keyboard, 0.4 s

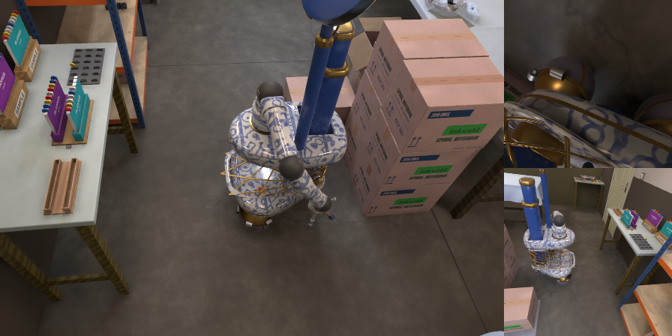R 406 1678 1016, 3 87 49, -95 18 -26, 142, tips 0 -109 127, 95 55 129, -95 55 129. Base. Camera 1915, 4 80 59, 100 -6 0

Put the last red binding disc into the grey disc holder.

> a5 f8 w11 i3 j2
